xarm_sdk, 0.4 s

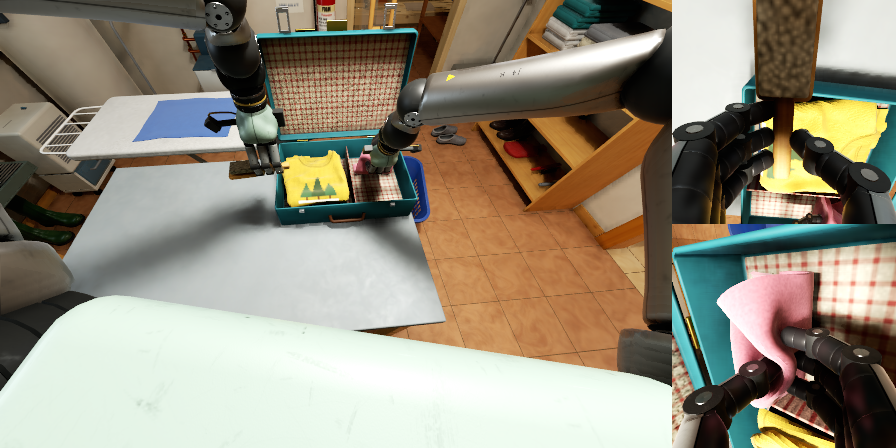R 675 -35 80, 52 13 -85, -82 -21 -53, 7, tips 0 -10 144, 23 7 145, 0 14 148, -23 6 145. L 505 223 192, -1 1 -100, 96 26 0, 11, tips 0 14 144, 23 -16 147, 0 -15 146, -23 -14 146. Base. Head 8 58. Camera 124 11 574, 52 7 -85, 14 -99 0
right.set_servo_cartesian([675.1, -35.5, 79.9, -147.9, -0.1, -75.9])
right.set_gripper_position(46)
right.move_thumb(0.0, -10.3, 144.1)
right.move_index(23.0, 6.9, 145.4)
right.move_middle(0.0, 14.3, 147.7)
right.move_ring(-23.0, 5.9, 145.0)
left.set_servo_cartesian([504.6, 222.6, 191.5, -179.7, -0.4, 105.2])
left.set_gripper_position(75)
left.move_thumb(0.0, 13.8, 144.1)
left.move_index(23.0, -16.4, 146.9)
left.move_middle(0.0, -15.1, 146.1)
left.move_ring(-23.0, -14.1, 146.2)
base.move(0.0, 0.0, 0.0)
head.move(8.0, 58.1)

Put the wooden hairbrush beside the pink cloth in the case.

right.set_servo_cartesian([668.5, -37.3, 73.3, -147.4, -0.2, -75.9])
right.set_gripper_position(0)
right.move_thumb(0.0, -1.3, 140.0)
right.move_index(23.0, 4.5, 144.4)
right.move_middle(0.0, 4.8, 144.6)
right.move_ring(-23.0, 5.2, 144.4)
left.set_servo_cartesian([504.7, 222.6, 191.5, -179.7, -0.4, 105.2])
left.set_gripper_position(0)
left.move_thumb(0.0, 2.6, 139.8)
left.move_index(23.0, -11.1, 145.4)
left.move_middle(0.0, -7.2, 143.2)
left.move_ring(-23.0, -7.4, 144.2)
